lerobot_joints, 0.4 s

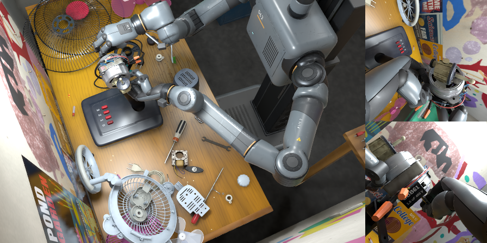R joints 44 12 -20 109 -8 -77 20, 675 -89 391, 64 -10 -77, 76 22 61, 0, tips 15 44 121, 24 50 124, 6 49 121, -14 43 56. L joints 67 71 -71 122 27 -20 -145, 619 1 372, 42 -87 25, -52 -1 85, 0, tips 18 -36 108, 24 -53 109, 6 -44 68, -13 -40 60. Torso joints 589. Base. Camera 675 587 1384, -16 -35 -93, -94 33 4
{"right_j1.pos": 44.1, "right_j2.pos": 12.4, "right_j3.pos": -20.4, "right_j4.pos": 109.2, "right_j5.pos": -8.2, "right_j6.pos": -77.2, "right_j7.pos": 19.8, "right_grip.pos": 0, "right_thumb_x.pos": 15.1, "right_thumb_y.pos": 44.5, "right_thumb_z.pos": 121.5, "right_index_x.pos": 23.7, "right_index_y.pos": 49.9, "right_index_z.pos": 123.9, "right_middle_x.pos": 5.6, "right_middle_y.pos": 49.3, "right_middle_z.pos": 121.1, "right_ring_x.pos": -13.6, "right_ring_y.pos": 43.2, "right_ring_z.pos": 56.2, "left_j1.pos": 66.8, "left_j2.pos": 71.5, "left_j3.pos": -70.7, "left_j4.pos": 122.4, "left_j5.pos": 26.7, "left_j6.pos": -20.4, "left_j7.pos": -145.3, "left_grip.pos": 0, "left_thumb_x.pos": 17.7, "left_thumb_y.pos": -36.3, "left_thumb_z.pos": 108.1, "left_index_x.pos": 24.5, "left_index_y.pos": -52.9, "left_index_z.pos": 109.1, "left_middle_x.pos": 5.6, "left_middle_y.pos": -44.2, "left_middle_z.pos": 67.9, "left_ring_x.pos": -13.2, "left_ring_y.pos": -40.3, "left_ring_z.pos": 60.1, "t1.pos": 589.4, "forward.pos": 0.0, "left.pos": 0.0, "turn_left.pos": 0.0}

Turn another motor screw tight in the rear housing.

{"right_j1.pos": 44.3, "right_j2.pos": 12.4, "right_j3.pos": -20.4, "right_j4.pos": 109.3, "right_j5.pos": -8.2, "right_j6.pos": -77.6, "right_j7.pos": 19.7, "right_grip.pos": 0, "right_thumb_x.pos": 21.5, "right_thumb_y.pos": 72.5, "right_thumb_z.pos": 105.9, "right_index_x.pos": 22.7, "right_index_y.pos": 31.9, "right_index_z.pos": 114.8, "right_middle_x.pos": 5.6, "right_middle_y.pos": 40.6, "right_middle_z.pos": 115.7, "right_ring_x.pos": -13.4, "right_ring_y.pos": 42.6, "right_ring_z.pos": 56.5, "left_j1.pos": 55.6, "left_j2.pos": 66.4, "left_j3.pos": -62.8, "left_j4.pos": 118.8, "left_j5.pos": 7.6, "left_j6.pos": -19.4, "left_j7.pos": -145.2, "left_grip.pos": 1, "left_thumb_x.pos": 20.6, "left_thumb_y.pos": -57.3, "left_thumb_z.pos": 94.0, "left_index_x.pos": 22.5, "left_index_y.pos": -33.0, "left_index_z.pos": 93.1, "left_middle_x.pos": 5.6, "left_middle_y.pos": -44.3, "left_middle_z.pos": 64.0, "left_ring_x.pos": -13.2, "left_ring_y.pos": -40.8, "left_ring_z.pos": 58.0, "t1.pos": 589.7, "forward.pos": -0.1, "left.pos": 0.0, "turn_left.pos": 0.0}
